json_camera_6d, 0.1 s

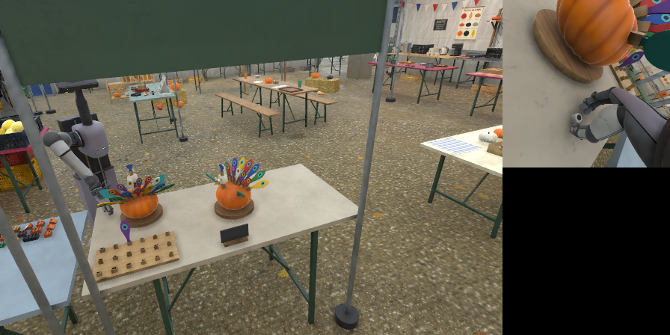R -818 254 1676, 5 90 43, 72 27 -64, 28, tips 13 19 105, 20 59 105, 6 60 105, -8 34 55. Base. Camera 936, -5 -90 -43
{"arm": {"position": [-0.818, 0.254, 1.676], "rotation": [0.689, -0.340, 0.640, 0.723, 0.267, -0.637], "gripper": 0.028, "thumb": [0.013, 0.019, 0.105], "index": [0.020, 0.059, 0.105], "middle": [0.006, 0.060, 0.105], "ring": [-0.008, 0.034, 0.055]}, "base": [0.000, 0.000, 0.000]}

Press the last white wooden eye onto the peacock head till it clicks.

{"arm": {"position": [-0.818, 0.259, 1.678], "rotation": [0.690, -0.341, 0.639, 0.723, 0.267, -0.638], "gripper": 0.028, "thumb": [0.013, 0.019, 0.105], "index": [0.020, 0.060, 0.105], "middle": [0.006, 0.060, 0.105], "ring": [-0.008, 0.034, 0.055]}, "base": [0.000, 0.000, 0.000]}
